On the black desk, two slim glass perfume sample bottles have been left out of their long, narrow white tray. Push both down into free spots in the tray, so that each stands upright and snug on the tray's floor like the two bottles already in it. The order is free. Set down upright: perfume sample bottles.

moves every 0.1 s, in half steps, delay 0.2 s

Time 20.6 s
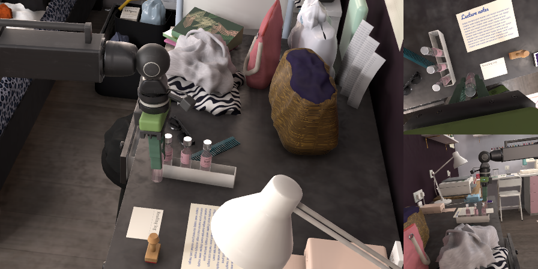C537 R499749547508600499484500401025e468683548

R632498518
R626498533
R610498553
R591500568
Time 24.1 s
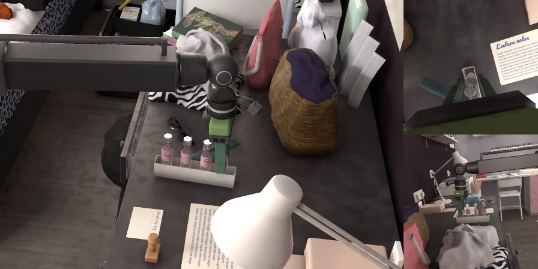C537 R532762564509600499484501401044e501695563

hold
hold
hold
R501490502e501490502
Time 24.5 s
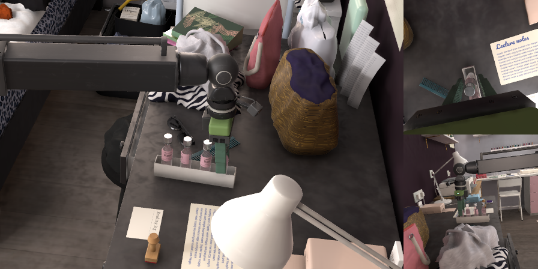C537 R532762564509600499484501401044e501695563

R501476502e501476502
R500458500e500460500
R500440500e497448499
R500426500e496440500
R500424500e496438500
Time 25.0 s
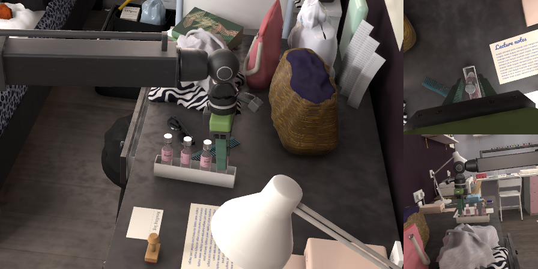C537 R532757564509600499484501401044e501690563

R500424500e496438500
R500424500e498438501
R500424500e498438501
R500426500e500438500
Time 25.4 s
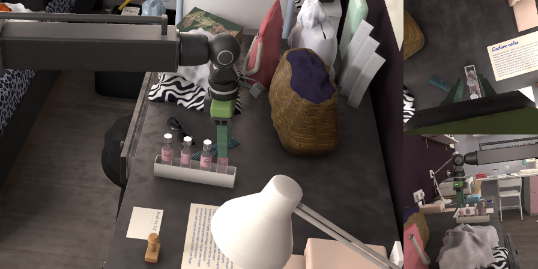C537 R532747564510599499484501401044e501680563

R500428500e500438500
R500436500e503438501
R500452500e503452501
hold
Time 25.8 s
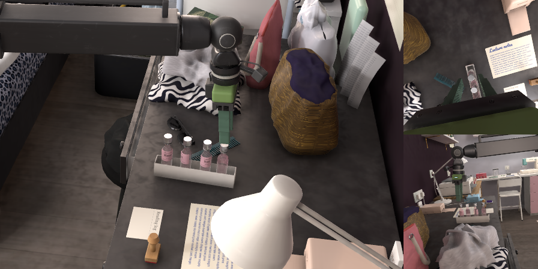C537 R532737564510600499484501401044e501670563

hold
hold
hold
hold
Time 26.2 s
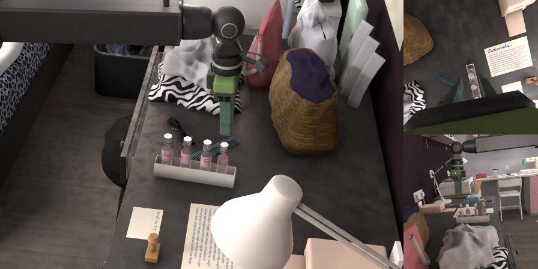C537 R532733564509600499484500401044e501667563

hold
hold
hold
hold
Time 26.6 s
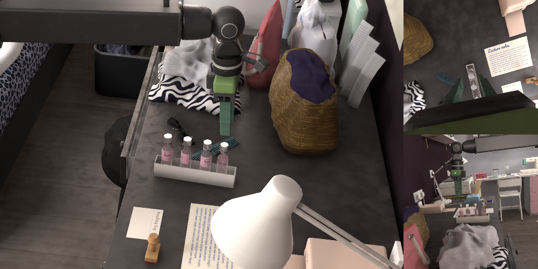C537 R532734564509600499484500401044e501667563

hold
hold
hold
hold
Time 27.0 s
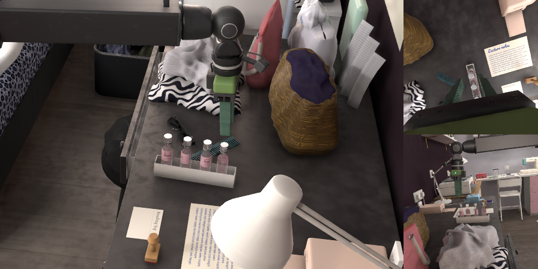C537 R532733564509600499484500401044e501667563

done
